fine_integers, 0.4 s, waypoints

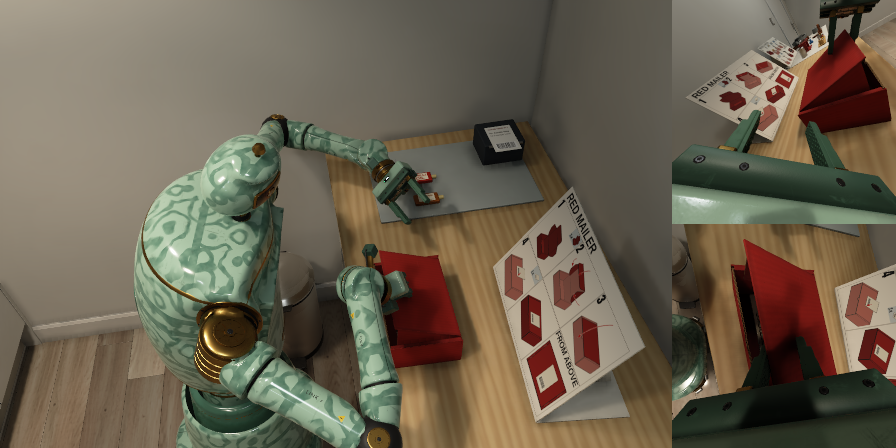R 439 -12 125, 38 48 -79, 87 10 48, 34. L 494 238 148, 49 -85 -16, -64 -23 -73, 64. Base. Camera 399 -859 1225, -7 70 -71, 100 1 -8
43889,-1173,12496,18521,23271,10114,3355,49423,23840,14843,13494,-18615,19393,6361,0,0,0

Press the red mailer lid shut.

43191,-1229,11980,18984,23575,9537,6255,50516,24982,14564,14119,-18891,19563,5561,-6,-3,2
